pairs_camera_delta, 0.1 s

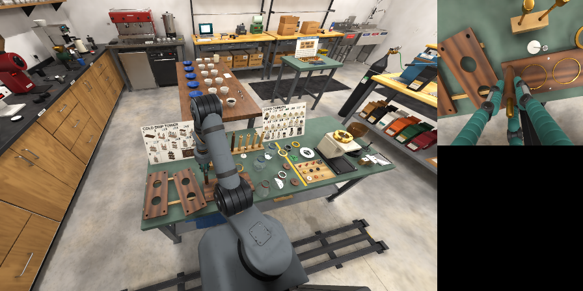R -82 159 906, 0 68 73, 71 -51 48, 25. Base. Camera 947, 0 -68 -73

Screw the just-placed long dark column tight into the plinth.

position x=+2 y=-1 z=+1 rotation rx=+0.0 ry=-1.7 rz=-1.8 grip=+13
